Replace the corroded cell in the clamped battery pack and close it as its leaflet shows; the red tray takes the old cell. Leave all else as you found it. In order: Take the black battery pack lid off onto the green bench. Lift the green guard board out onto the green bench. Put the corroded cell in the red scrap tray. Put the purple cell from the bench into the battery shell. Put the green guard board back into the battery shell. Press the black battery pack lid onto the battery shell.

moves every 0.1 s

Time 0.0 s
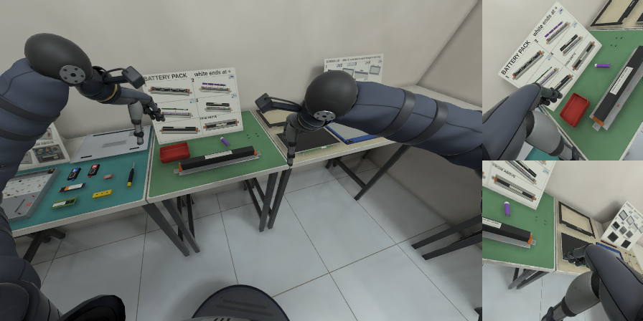C545 R534576338500600500512500599096t515488623i521606624m504606625r487607622l472604602e608544290 L434567349500600500487500401096t515512623i521394624m504394625r487393622l472396602e376562286

hold
R500498500 L500498500
R500492500e500492500 L500492500e500492500
R500485500e500485500 L500485500e500484499
R500479499e500479500 L500479499e500479499
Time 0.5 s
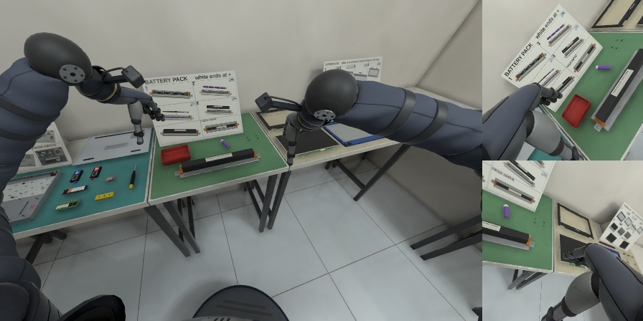C545 R534576338500600500512500599096t515488623i521606624m504606625r487607622l472604602e608544290 L434566349500600500488500401096t515512623i521394624m504394625r487393622l472396602e376562286

R500475499e500476500 L500474499e501477501
R500472500e500475500 L500472500e501476503
R500476500e500478500 L500476500e501478502
R500480500e500480500 L500480500e500480500
R500480500e500480500 L501480500e500480500
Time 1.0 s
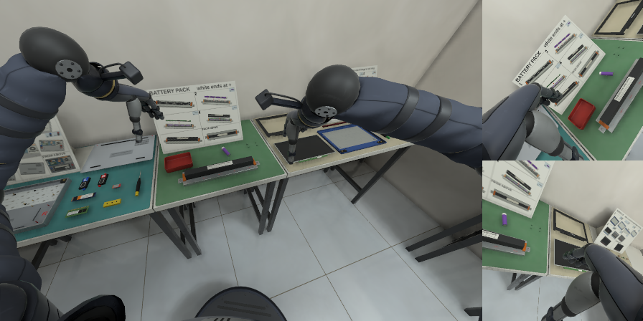C545 R534574338500600500512500599096t515488623i521606624m504606625r487607622l472604602e608544290 L434565349500600500487500401096t515512623i521394624m504394625r487393622l472396602e376563286

R500479500e500479500 L500480500e500480500
R500480500e500480500 L500480500e500480500
R500482500e500481500 L500481500e500480499
R500482500e501481500 L500482500e499480498
R500485499e501482500 L500486500e498481497
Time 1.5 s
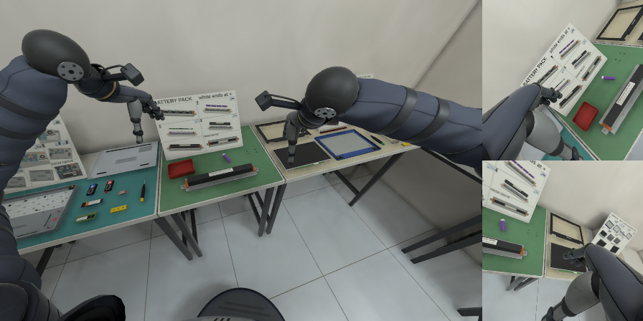C545 R534575338500600500512500599096t515488623i521606624m504606625r487607622l472604602e608544290 L434566349500600500487500401096t515512623i521394624m504394625r487393622l472396602e376563286

R500492499e501489500 L500492499e498489498
hold
hold
hold
hold
hold
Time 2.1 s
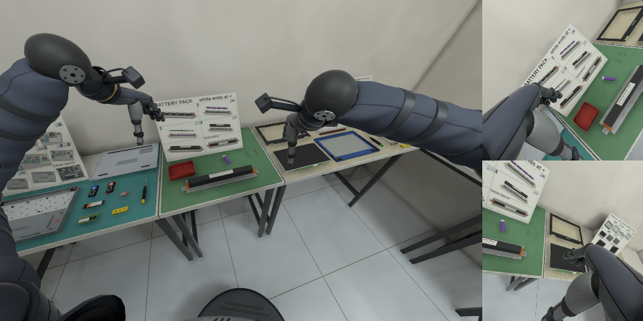C545 R534576338500600500512500599096t515488623i521606624m504606625r487607622l472604602e608543290 L434567349500600500487500401096t515512623i521394624m504394625r487393622l472396602e376562286

B503500505
R500500500 B512500517
B523501533
L498502504 B533501548
R498502505 B541502558
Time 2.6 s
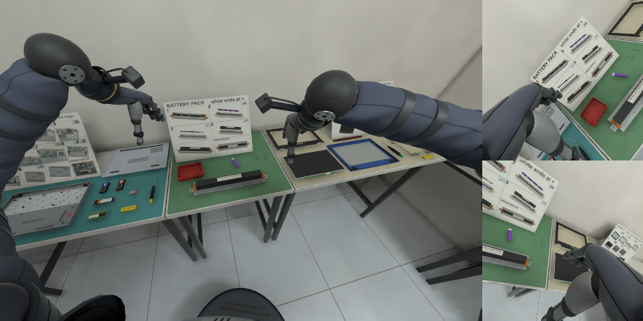C545 R534576338500600500512500599096t515488623i521606624m504606625r487607622l472604602e607543291 L434566349500600500488500401096t515512623i521394624m504394625r487393622l472396602e375562286

R498501503 B545503566
L498500500 B546503568
R498499499 B545503564
B541502557
B533502546
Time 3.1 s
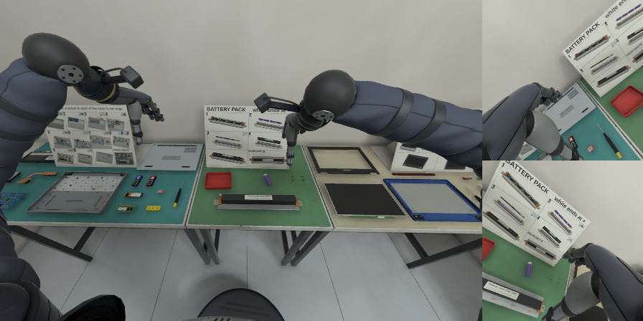C545 R534576338500600500512500599096t515488623i521606624m504606625r487607622l472604602e606543294 L434566349500600500488500401096t515512623i521394624m504394625r487393622l472396602e375562285

R501499498 B523501533
R501498496 L502498497 B512501517
R502498495
hold
hold
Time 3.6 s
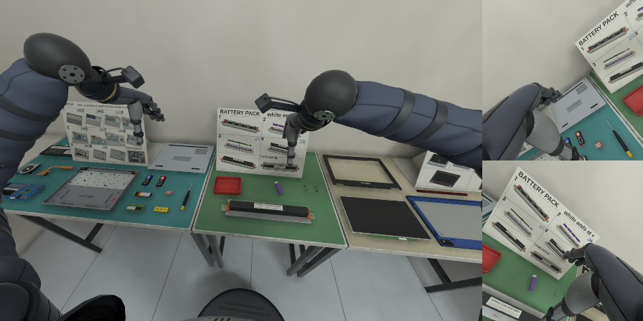C545 R534576338500600500512500599096t515488623i521606624m504606625r487607622l472604602e608543291 L434566349500600500487500401096t515512623i521394624m504394625r487393622l472396602e376562286

R500500501
hold
L500501501
hold
L501499499
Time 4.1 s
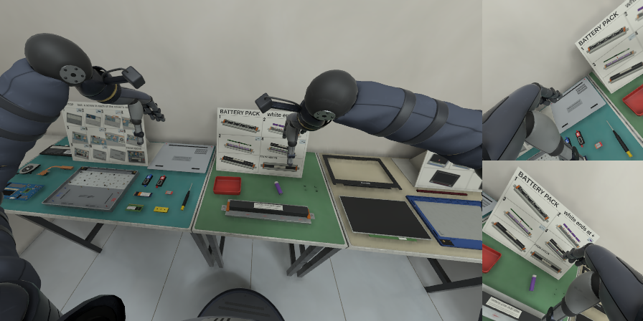C545 R534576338500600500512500599096t515488623i521606624m504606625r487607622l472604602e608543290 L434567349500600500487500401096t515512623i521394624m504394625r487393622l472396602e376562286

hold
B500500500
Lm500502500
Li498500500m500519499r500511501l500502501
Li496500500m500544485r500542494l502524507
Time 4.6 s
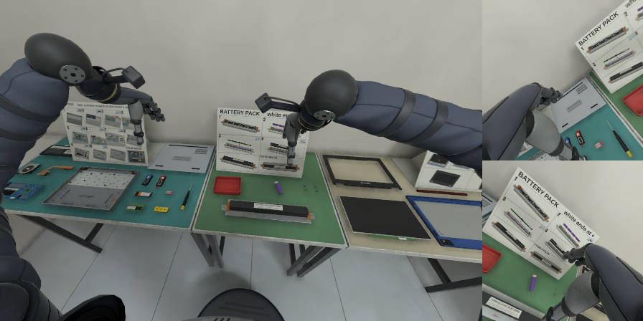C545 R534576338500600500512500599096t515488623i521606624m504606625r487607622l472604602e608543290 L434567349500600500487500401096t515512623i521394624m504399625r488395622l472396603e376562286

Li495500500m501555462r502564467l506554496
Lm502542456r503551448l507561468
Li498500500m502518469l504538454
Lm501504487r501504479l502512463
Lm500501494l500500483
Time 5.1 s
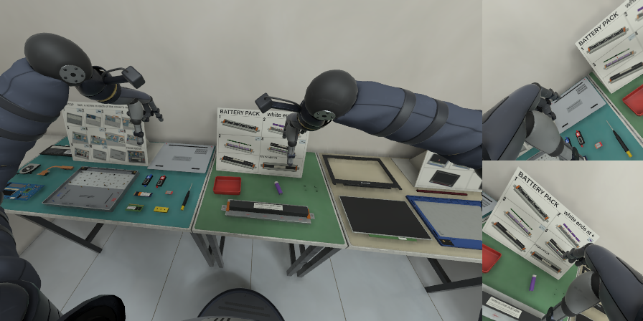C545 R534576338500600500512500599096t515488623i521606624m504606625r487607622l472604602e608543290 L434566349500600500488500401072t515512623i516395624m506456579r490460571l478461565e376562286

Lm500500495r500500495l501500494
Rm500498500
Ri498500500m500481499r500489501l500498501
Ri496500500m500456485r500458494l502476507
Ri495500500m502445462r502437467l506446496
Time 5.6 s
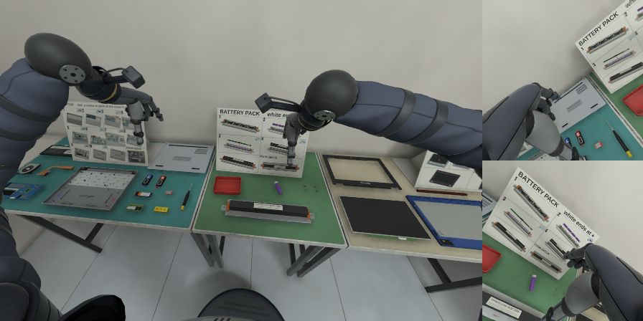C545 R534576338500600500512500599096t515488623i520606624m504594625r487600622l472602603e608543290 L434566349500600500487500401072t515512623i515394624m506456574r490460567l479461559e376562286

Rm502458456r503449447l507439468
Ri498500500m502482469r502476456l504462454
Rr501496479l502489463
Rm500499494l500500484
Rm500500495r500501495l501500495
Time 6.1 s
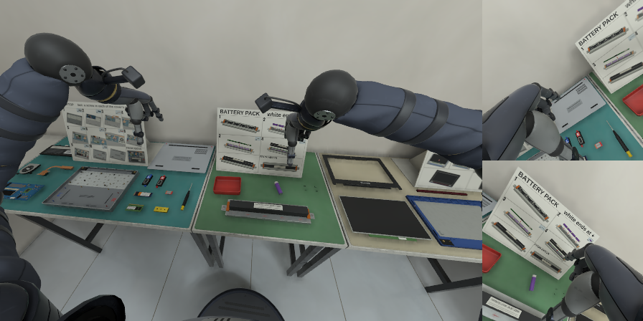C545 R534576338500600500512500599072t515488623i516605624m506544578r490539570l479539562e608543290 L434566349500600500487500401072t515512623i515394624m506456574r490460567l479461559e376562286

Rr500501496l500500498
R498503499498500502500r500500498
R495507496496500504500r500500499
R491511494494500506500
R488514492492500509500
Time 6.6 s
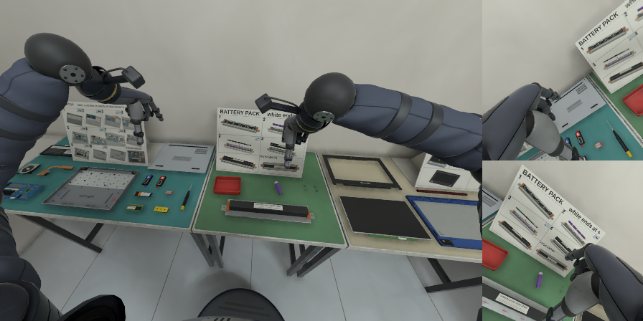C545 R533578337496600496512505599072t515488623i516606624m506544574r490540567l478539560e608546291 L434566349500600500487500401072t515512623i515394624m506456574r490460567l479461559e376562286

R484517489489501512500
R481519486486502515500e501513500
R477521483483503517500
R475520480480504520500
R472517478478506522500e502525498
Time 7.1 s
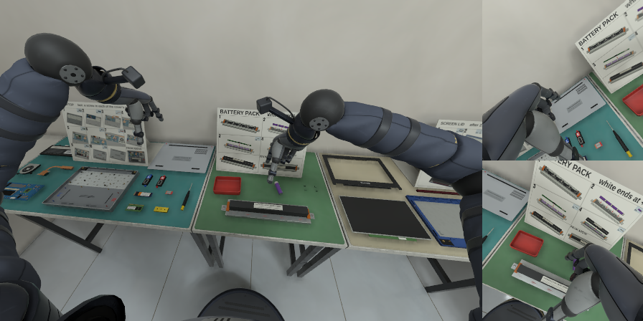C545 R521588328469591471511533594072t515488623i515606624m506544574r490540566l478539560e608556291 L434567349500600500487500401072t515512623i515394624m506456574r490460567l479461559e376562286

R470514477475508523500e502526497
R469510476471509525500e501528496
R469504477468511527500
R470497481465515527500
R472491486462517528500e500535489
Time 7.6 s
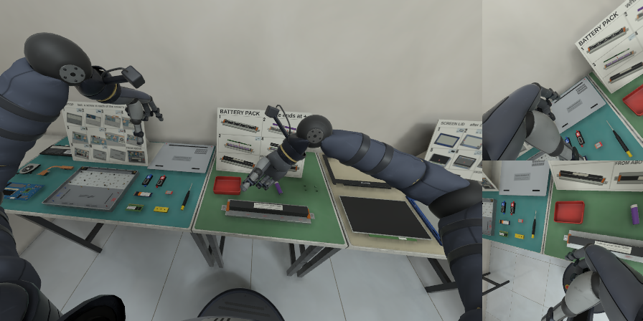C545 R500590314424533444496583556072t515488623i515606624m506544574r490540566l478539560e608572288 L434566349500600500487500401072t515512623i515394624m506456574r490460567l479461559e376562286

R474484494458520529500e500535487
R479475506455523530500e500534485
R485466518456525530500e501530484
R494460527459526529500e501523485
R502459531461524527500e502518487
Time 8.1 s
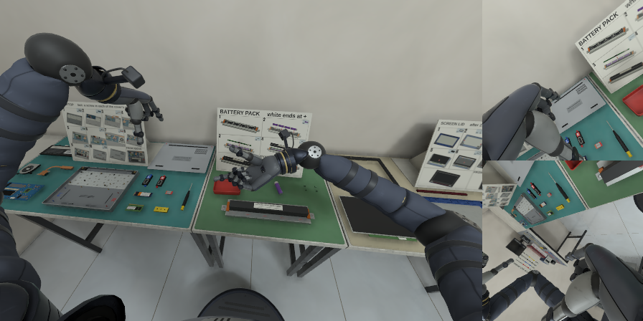C545 R490572321412453490453588492072t515488623i515606624m506544574r490540566l478539560e608588281 L434567349500600500487500401072t515512623i515394624m506456574r490460567l479461559e376562286

R510461533462523526500e502515488
R517466535461522527500e502514488
R524473536460520528500
R530483536460518528500
R535492534459517529500
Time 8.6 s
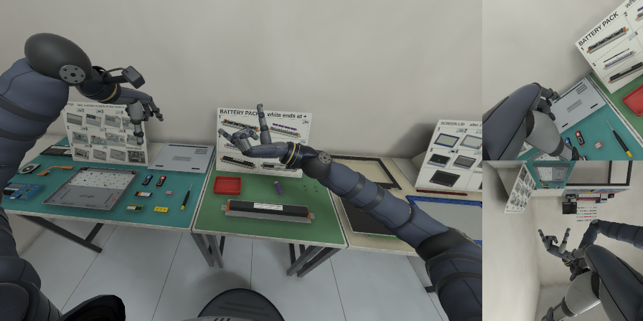C545 R502555344454439564411535470072t515488623i515606624m506544574r490540566l478539560e609595275 L434567349500600500487500401072t515512623i515394624m506456574r490460567l479461559e376562286

R538501531459517530500
R539511527459516530500
R539520522460516530500e501511488
R538527516461516530500e501510488
R536532509463516529500e500510488
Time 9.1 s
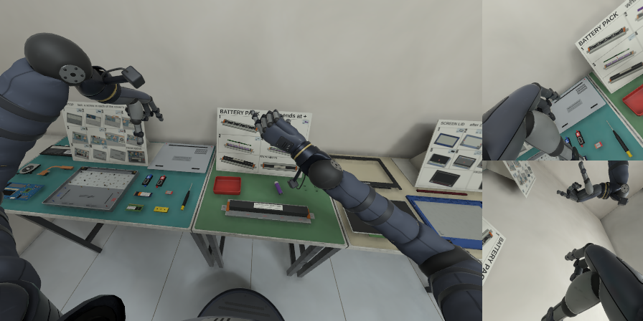C545 R525565359501495600406465499072t515488623i515606624m506544574r490540566l478539560e610601268 L434566349500600500487500401072t515512623i515394624m506456574r490460567l479461559e376562286

R534537503464516528500e500510488
R531539496466516527500e501509488
R528540490467517526500e501508489
R525540485469517523500e500507490
R521539480471517521500e500506490
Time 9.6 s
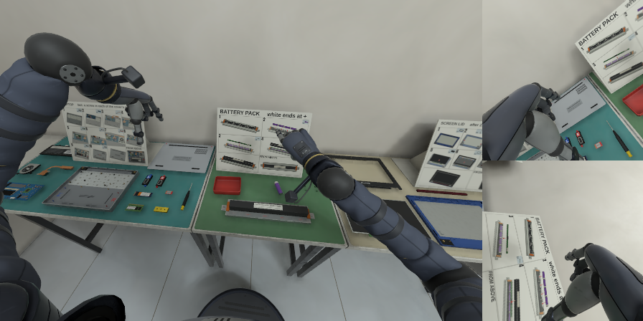C545 R542590355515561578441442556072t515488623i515606624m506544574r490540566l478539560e611605261 L434566349500600500487500401072t515512623i515394624m506456574r490460567l479461559e376562286

R519536477472517519500e500505491
R517533474474517516500e500505492
R514530472477516514500e500505493
R512527472479515512500e501504493
R511523472480514510500e500503494
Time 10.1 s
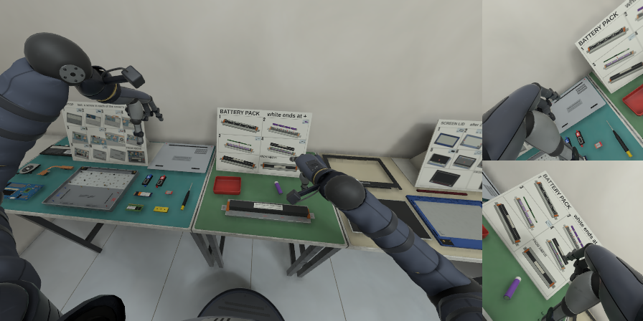C545 R551610339508592537479465591072t515488623i515606624m506544574r490540566l478539560e611608256 L434566349500600500487500401072t515512623i515394624m506456574r490460567l479461559e376562286

R510519473482514508500e500502495
R509516475484512506500
R508514478487510504500
R506511480489509503500
R505508483490508503500
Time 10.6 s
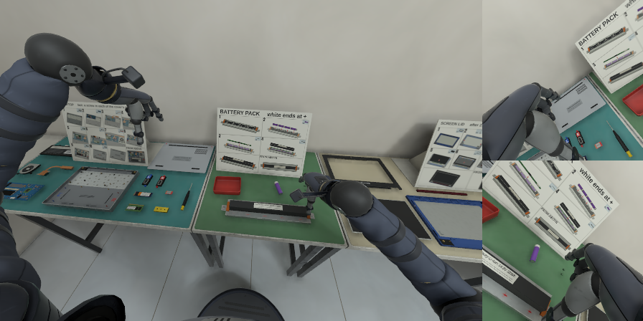C545 R555619324502600509503491600072t515488623i515606624m506544574r490540566l478539560e611610252 L434566349500600500487500401072t515512623i515394624m506456574r490460567l479461559e376562286

R504506487492506502500
R503504491495504501500
R501502494497502500500
R501501497e502498501
Re502497501
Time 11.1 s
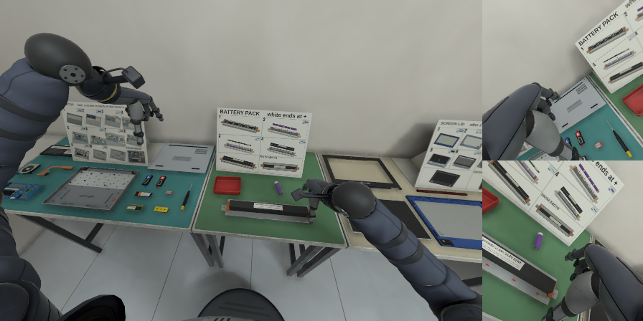C545 R556621319500600500510500599072t515488623i515606624m506544574r490540566l478539560e611610251 L434566349500600500488500401072t515512623i515394624m506456574r490460567l479461559e376562286

hold
hold
R500502501t500501500i500499500 L508509497t500498500i500501500
R500505503t500510501i500491501 L517518495t500490501i500509501
R500508504t500512501i500488501 L525526493t500487501i500512501
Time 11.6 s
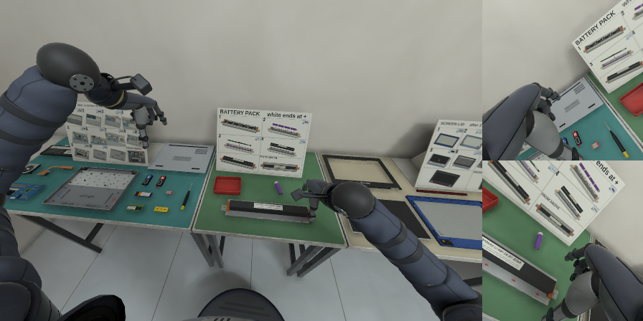C545 R556622320500600500510500599067t515491624i516602624m506544574r490540566l478539560e611610251 L438571348500600500488500401067t515509624i516398624m506456574r490460567l479461559e377563286

R500509504t500514500i500484496 L531531491t500487499i500516496
R501509504t500512494i500486489 L533535490t500488493i500514489
R501510504t500513486i500486483 L533535490t500487485i500514483
R500510503t501511484i501491487 L533535490500499500500t501489485i501509487
R500510503t500504491i500497493 L533535490t500495491i500503493
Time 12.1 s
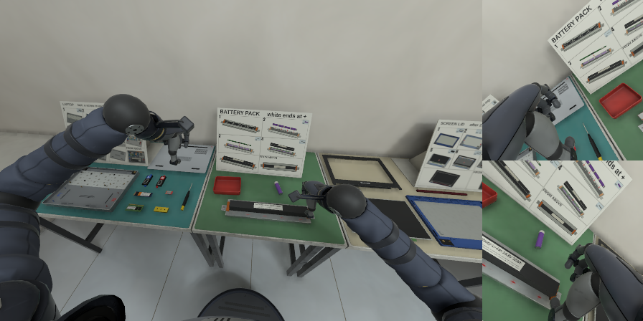C545 R556627322500600500510500599033t516513612i516578609m506544574r490540566l478539560e611611250 L456589343500600500488500401032t516487611i516422609m506456574r490460567l479461559e383572292

R501510503t500502496i500501500 L532536490i500499500
R500510502t500505498i500497499m500500499r500500499l501500499 L532536490t500495498i500503499m500500499r500499498l500499499
R500510502t500503498i500499500m501500500r500501500l501500500 L532536491t500497498i500501500m500501500r500499500l500499500
R500510503t500504500i501496499m500500499r500500499l500500499 L531536491t500496500i500504499m500500499r500500499
R501510502t500500499i500501500m500500501r500500501l500500501 L531536491t500501499i500499500m500500501r500500501l500500501e522521508
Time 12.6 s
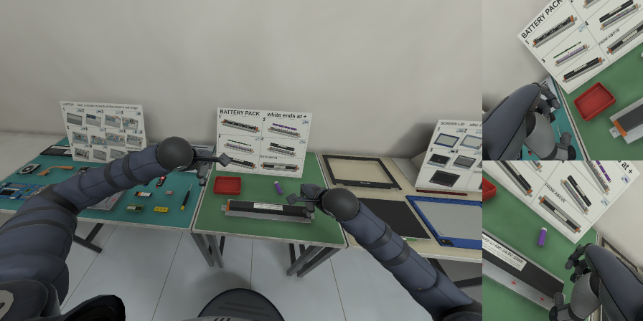C545 R557633324500600500510500599027t516518608i516576607m506544574r490541566l479539559e610612248 L473609338500600500488500401026t516482607i516424607m506457574r490460566l479461559e394585298

R500510501l500500501 L531537491
R500511501500501500500l500500501 L530537491t500501499
R500511501 L529538490500499500500
R500510501l500500499 L528539491
R500510500 L526539492
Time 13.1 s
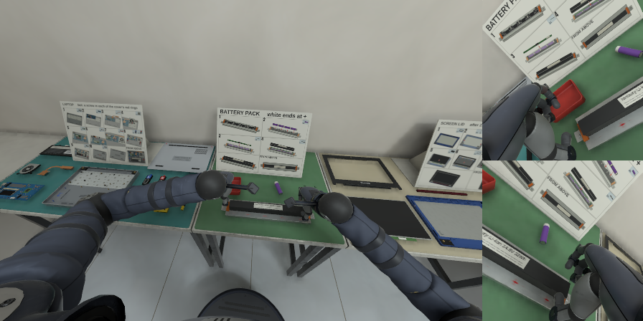C545 R557639324500600500511500599028t516517607i516577607m506544575r490540567l478539560e610614245 L488628333500600500489500401028t516483606i516423607m506456575r490460566l479461560e408598300

R500508500 L518534494e514515496
R500506500 L510526496e507509496
L505514498
hold
R500500500
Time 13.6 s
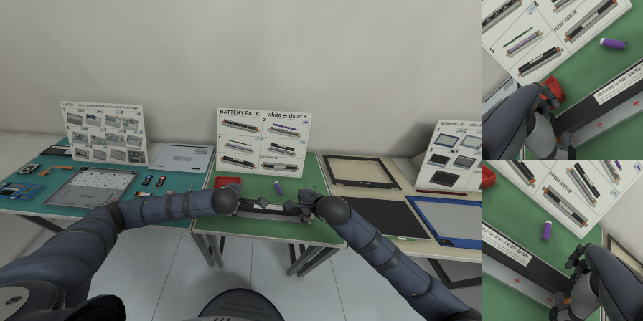C545 R557642324500600500511500599028t516517607i516577607m506544575r490540567l478539559e609614244 L496642331500600500489500401028t516483606i516423607m506456575r490460566l479461560e413604298

hold
R500501500 L499500500
R500504500 L500504501
R501507500t501504500i500496500 L500507501t501496500i501504500
R501509500t501505499i500495500 L500509500t501495500i501505500
R500509500t501505500 L500508500
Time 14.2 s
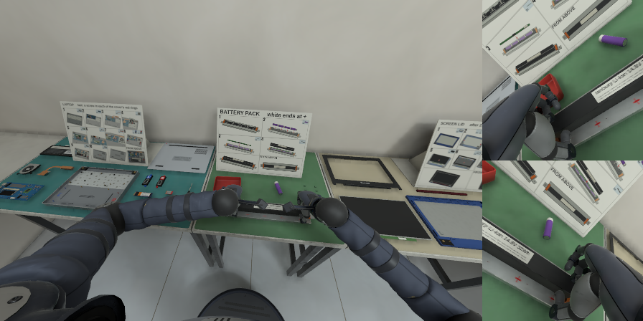C545 R557645324500600500511500599022t517521606i517573607m506544575r490540567l478539559e609615243 L496645331500600500489500401022t517479606i517427607m506456575r490460566l479461560e413604297

Ri500495500 L500505500i500505500
R500501499i500495500 Lt500499500i500505500
Rt500501500i501495500 Lt500499500i500505500
Rt499496500i500495500 Lt500504500i501505500
Ri500495500 Li501505500
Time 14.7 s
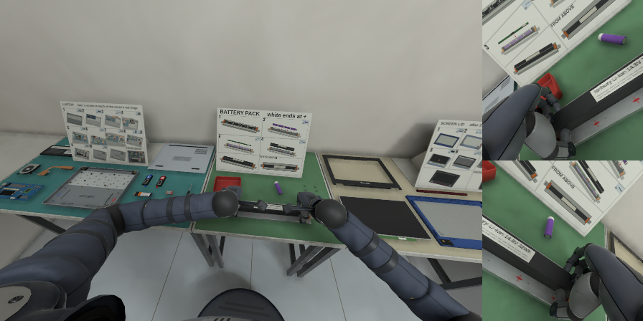C545 R557646324500600500511500599019t516521607i517567608m506544575r490540567l478539559e609615242 L496646331500600500489500401019t517479606i517434608m506456575r490460566l479461560e412605297

Rt500501499i500499499m500500499r500500499 Lt500500499i500501500
Rt501508498i501496497m500500497r500500497l501500498 Lt500494499i500502499m500500499r500500499l500500499
Rt501512497i501492496l501500497 Lt501490498i501506497m500500497r500500497l500500497
R500498499t501512497i502489496m500500497r500500497 L500498499t501487497i502510495
R500496500m500500497r500500497l501500497 L500496499i502511495m500500497r500500497
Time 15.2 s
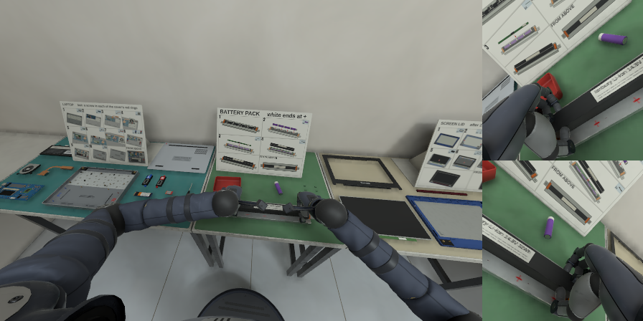C545 R557646324500600500511500599014t517526606i517566608m506544571r490540563l479539557e609615242 L496646331500600499489499401014t517474606i518435608m506456572r490460564l479461557e412605297

R500494500t501511496i502487494m500500497r500500497 L500494499t501488496i502513494m500500497r500500497l501499498
R500492500t501512495m500500497r500500497l500501498 L500491500m500500497l501499498
R500490500t501513495i502487494m500500497r500500497l500500498 L500490500m500500497r500500497l501499498
R500488500m500500497l500500498 L500489500m500500497r500500497l500500498
R500487500m500500497r500501497l500501498 L500488500
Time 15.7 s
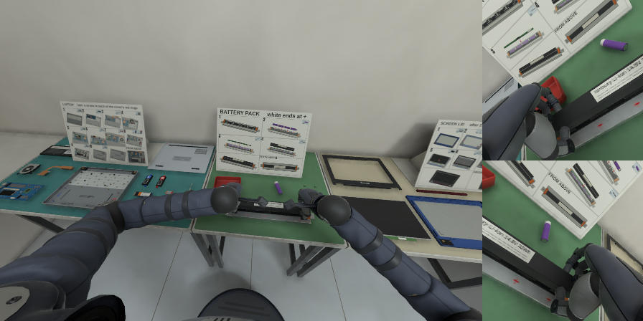C545 R557641324500600500511500599013t517526607i517566608m506544566r490540559l479539553e610614244 L496641331500600500489500401014t517474607i517434608m506456567r491460560l479460554e413604298

R500488500 L500488500m500500497r500499497l500500498
R500492499i503486493m500500497l500501499 L500492500
Rm500501498r499501499l500501499 Lm500500497l500499498
R500500500 Lm500499498r499499499
hold
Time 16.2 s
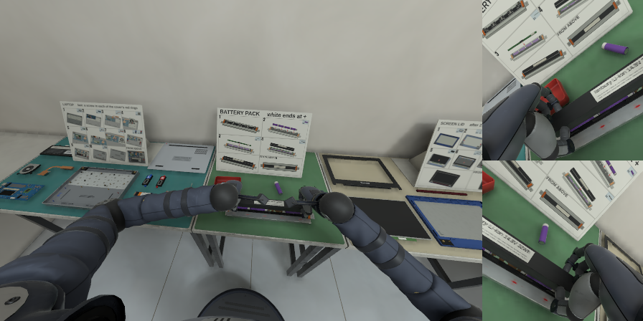C545 R557638324500600500511500599014t517526607i518566608m506545563r490541557l478541551e610614245 L496638331500600500489500401014t517474607i517434608m506456563r490459557l478459551e413603299

R500500499r500501499 L500499498
R501498491 L502498491r500499499
R503497481e512494487 L504497481e503502500
R505501470 L506501470e506507498
R507509463 L507508464e508513493
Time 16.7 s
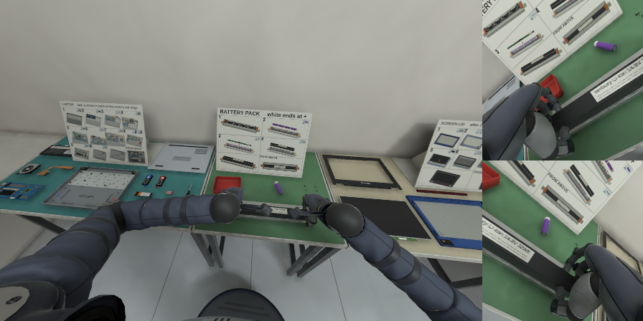C545 R559638314500600500511500599014t517527607i518566608m506545563r490542556l478541551e614611239 L497638321500600500489500401014t517474607i517434608m506455563r490458556l478459551e414604298

R506518466500499501500 L507519465e507516489
R505525474 L505526473500499500500
R502524486 L503523485
R500517496 L501517496
R499511500 L500512500
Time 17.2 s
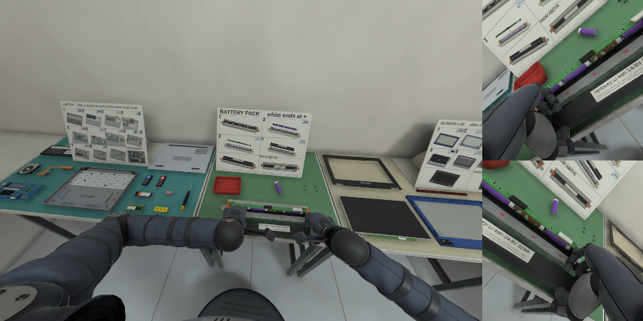C545 R561649305500600500511500599014t517527607i518566608m506545563r490542556l478541551e618608226 L499649311500600500490500400014t517474607i517434608m506455563r490458556l478459551e416611293

R499507500t500509496i501489495 L500507500t501491496i502511495
Rt500503499i500496499 L500502500t500497499i500504499
Rt500499500i500501500 L500499500t500501500i500499500
R500499500t500497500i500502500 Lt500503500i500498500
Rt500496501i500503500 Lt500504500i500497500
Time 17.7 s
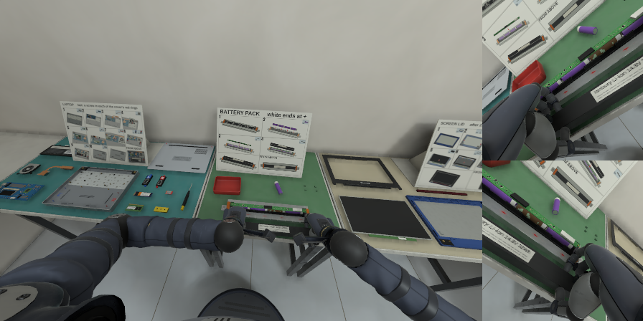C545 R560650305499600500510500599017t517525607i518568608m506545563r490542556l478541551e618609225 L499650311500600500490500400017t516476607i517432608m506455563r490458556l478459551e416611292

Rt500495501i500504500 Lt499505500i499496499
Rt500496500i500505500m500499505r500500503l500499502 Li499495499m500501505r500500503l500500503
Ri499504499m500498507r500499504l500498505 Lt500502500m500502507r500501504l500501503
Rt499500499i499502499m500498508r500498507l500499504 L500499500m500502507r500500505l501502506
R500495500m500500506 L500495500m500500506r500500504
